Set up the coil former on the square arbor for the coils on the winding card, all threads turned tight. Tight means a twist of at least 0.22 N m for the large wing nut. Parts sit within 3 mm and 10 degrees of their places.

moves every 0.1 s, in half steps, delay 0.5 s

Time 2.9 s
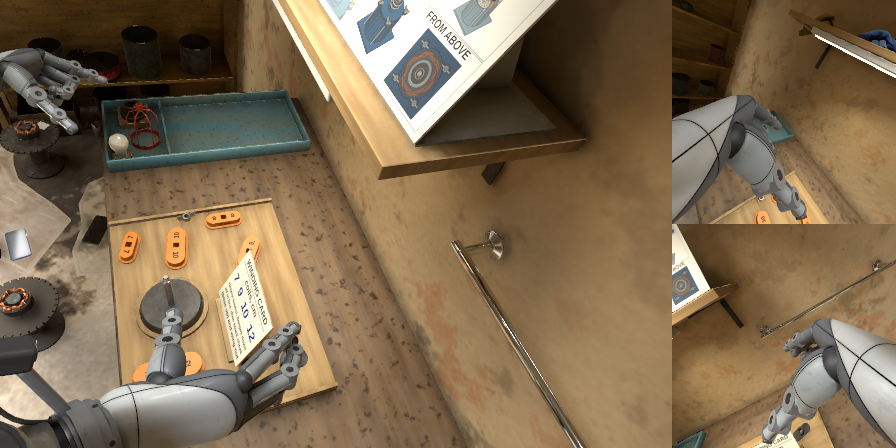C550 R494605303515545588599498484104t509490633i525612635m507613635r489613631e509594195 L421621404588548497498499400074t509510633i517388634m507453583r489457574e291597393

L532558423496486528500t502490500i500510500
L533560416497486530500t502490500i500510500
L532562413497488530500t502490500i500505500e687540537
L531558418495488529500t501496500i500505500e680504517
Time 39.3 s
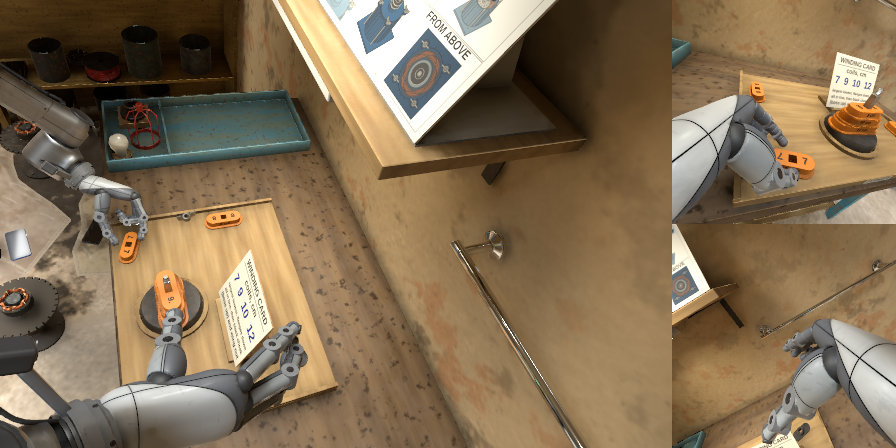C550 R494605303515545588599498484104t509490633i525612635m507613635r489613631e509594195 L424707399530564430408500461022t514476634i516423635m507453580r489457572e342605411

hold
hold
hold
L500496497
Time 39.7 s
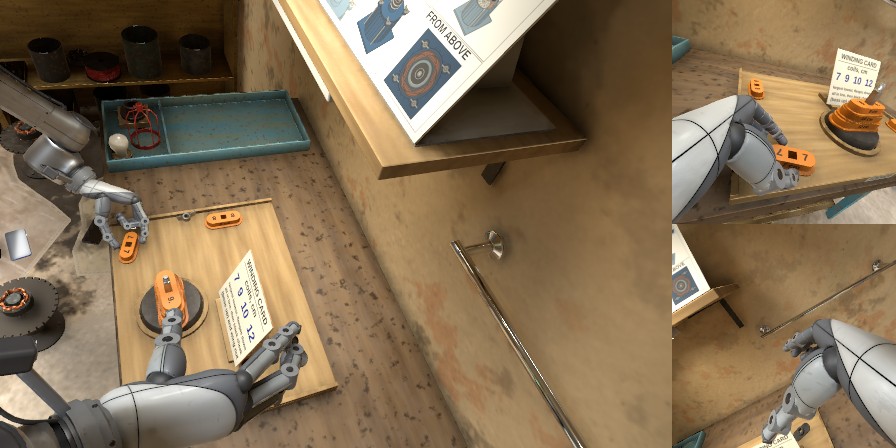C550 R494605303515545588599498484104t509490633i525612635m507613635r489613631e509594195 L424708398530564430408500461022t514476634i516423635m507453580r489456572e342606411

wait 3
Lt500498501i500503500
Lt501494501i500506500
Lt501491500i500509500
Lt502490500i501510500
Lt501492500i500510500
Lt501493498i501507498m500500499r500500499
Lt501484494i502514494m500500496r500500497
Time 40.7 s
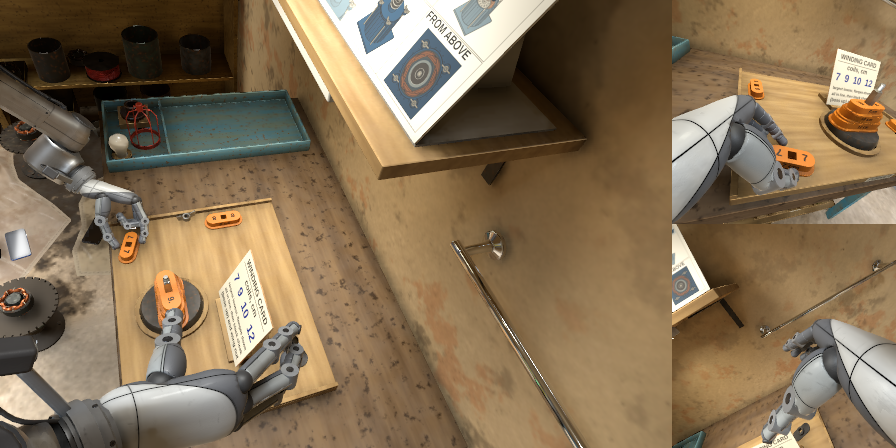C550 R494605303515545588599498484104t509490633i525612635m507613635r489613631e509594195 L424708398530564430408500461017t515473634i517427635m507453580r489456572e342606411

Lt502477491i504520491
L501488498t502478493m500500497r500500497
L505470494500498500500t502477493i503521493m500500497r500500497
L510450485500496500500t502478493m500500497r500500497
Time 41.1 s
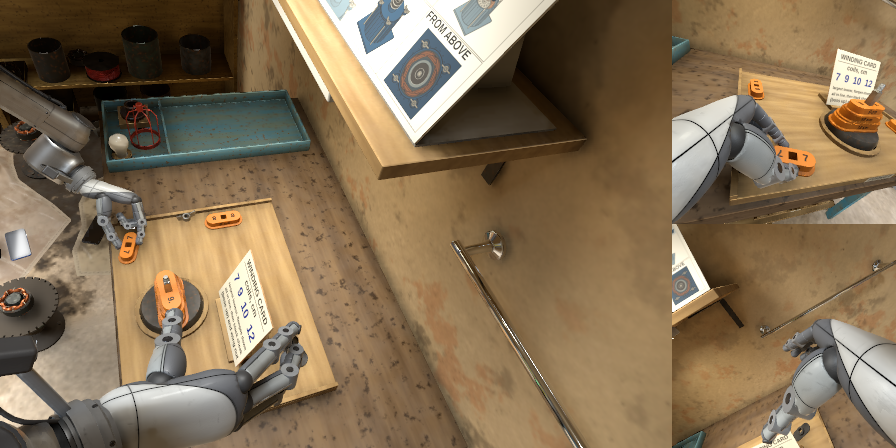C550 R494605303515545588599498484104t509490633i525612635m507613635r489613631e509594195 L424708398530564430408500461012t515470635i516430636m507453580r489456572e342606411

L514432475500496500500t502477492m500500497r500500497
L523420467500494500500t502478493m500500497r500500497
L532414459500492500500t502478493m500500497r500499497
L538418451499490502500t502478493m500500497r500499497
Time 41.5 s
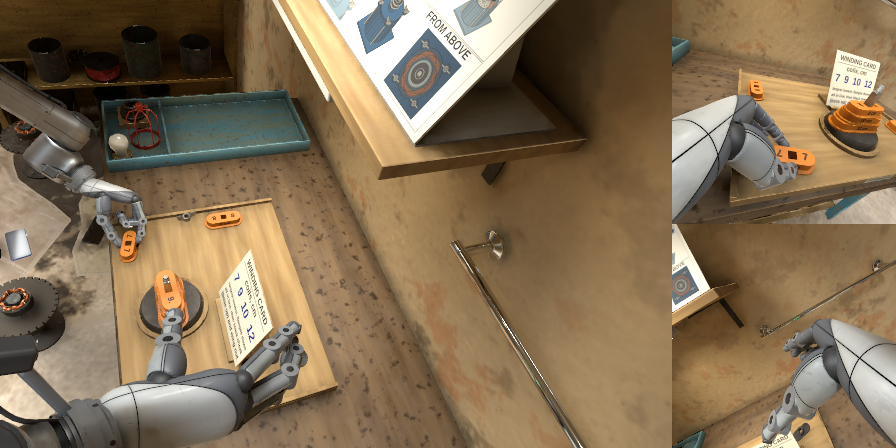C550 R494605304515545588599498484104t509490633i525612635m507613635r489613631e509594195 L425705398531564430408500460011t515469634i517431635m507452575r489456568e341604411

L545430446500490500500t502478493m500500497
L552442437500490500500t502478493m500499498r500499498
L557452430498492499500t502478493
L560462427498492499500t502478493r500499499
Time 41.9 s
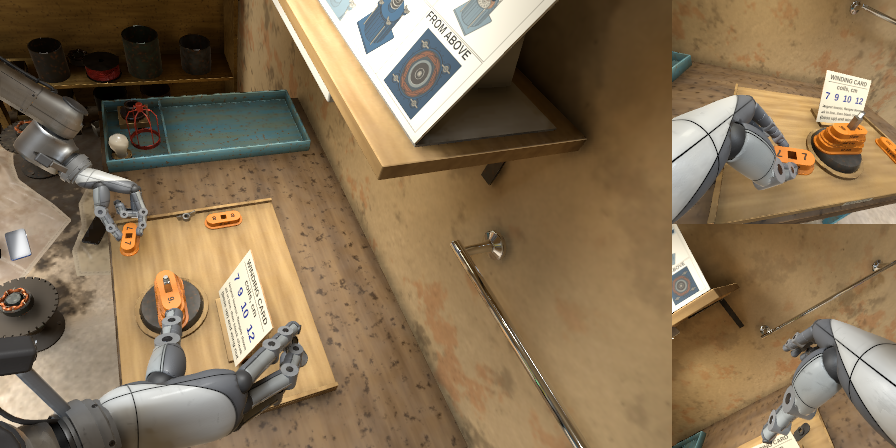C550 R494605303515545588599498484104t509490633i525612635m507613635r489613631e509594195 L430689392534564431410500456011t515468634i516431635m507452571r489456564e337592409

L558470429500490500500t502478493r500499499
L549478437500492500500t502478493
L537490453498494499500t502478493
L525500469500496497500t502478493
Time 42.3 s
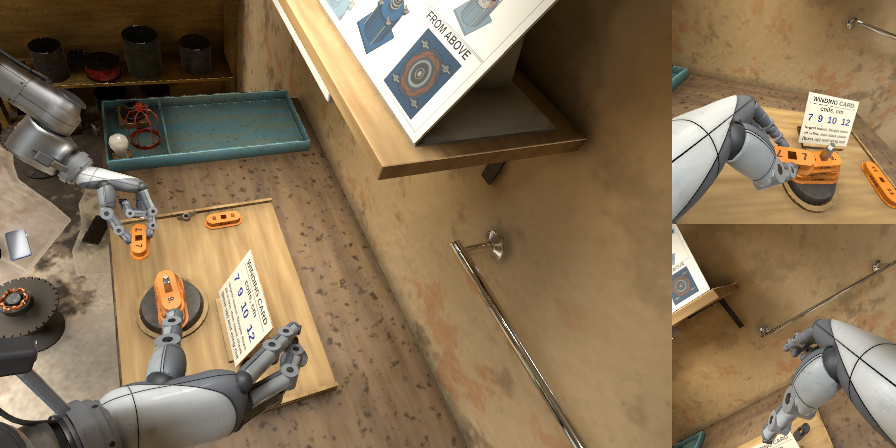C550 R494605303515545588599498484104t509490633i525612635m507613635r489613631e509594195 L441677379539564434414500449011t515468634i516431635m507452568r489455561e338587407

L510508485t502478493m500500499
L501508496t502478493
Lt502478493
L498500499500498500500t501477493
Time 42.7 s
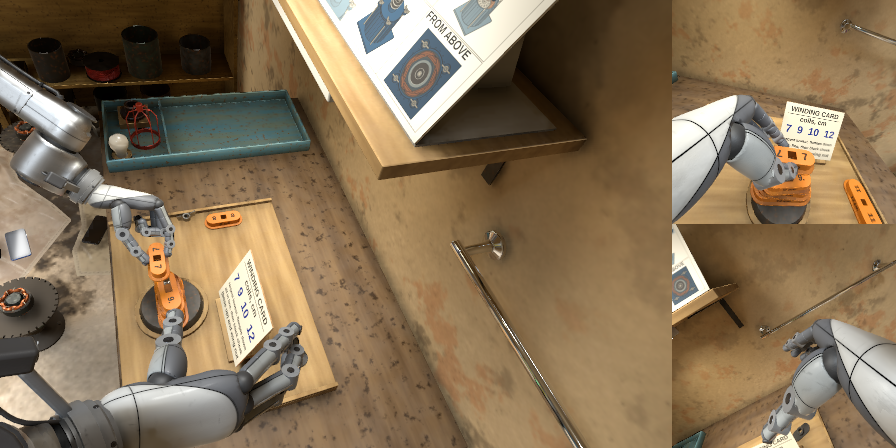C550 R494605303515545588599498484104t509490633i525612635m507613635r489613631e509594195 L452672366542565436417499444011t515468634i516431635m507451568r489454560e341596410

Lt501477493
Lt501478493
Lt501478493
L498502499t501478493
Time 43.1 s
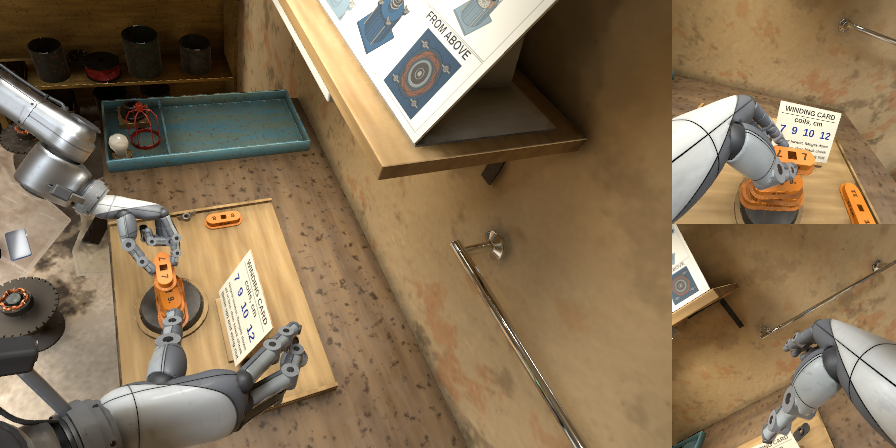C550 R494605303515545588599498484104t509490633i525612635m507613635r489613631e509594195 L454674364543564437417500444011t515468634i516431635m507451567r489454560e341601411

L498508496t501478493
L498514496t501478493
L497516498t501478493
L498520499t501478493
L498522499t501478493
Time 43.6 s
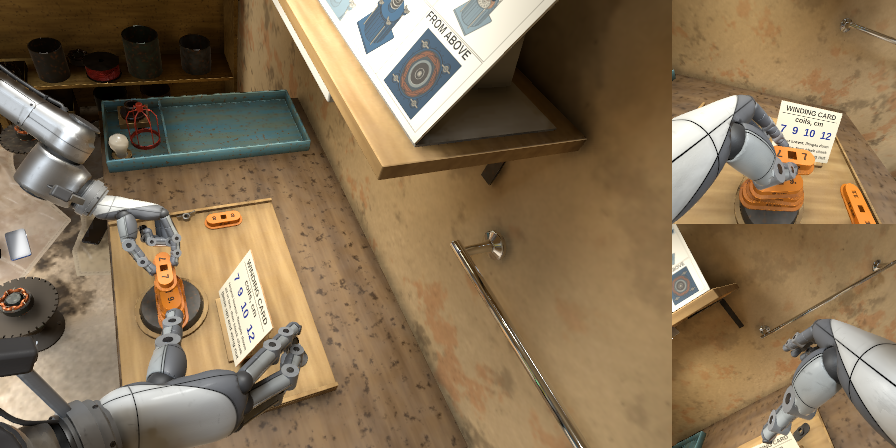C550 R494605303515545588599498484104t509490633i525612635m507613635r489613631e509594195 L454674364543564437418500443011t515468634i516431635m507451567r489454560e341602411

L498524499t501478493
L498526499t501478493
L498526499t501478493
L498526499t501478493
